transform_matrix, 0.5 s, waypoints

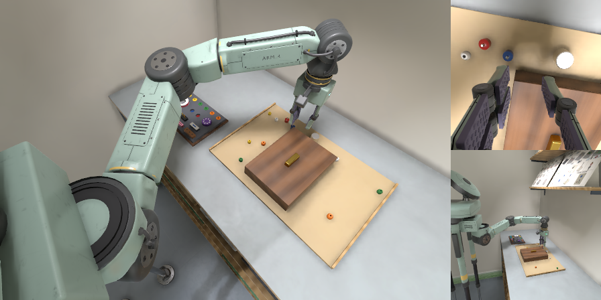R 782 65 85, -1 0 -100, 25 -97 0, 37. Base. Camera 330 -181 587, 32 48 -81, 81 -59 -3
matrix: 0.968 0.252 -0.006 0.782 0.252 -0.968 -0.004 0.065 -0.006 0.002 -1.000 0.085; gripper: 0.037
base: 0.000 0.000 0.000

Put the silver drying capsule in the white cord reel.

matrix: 0.972 0.235 0.003 0.811 0.235 -0.972 -0.007 0.018 0.001 0.007 -1.000 0.065
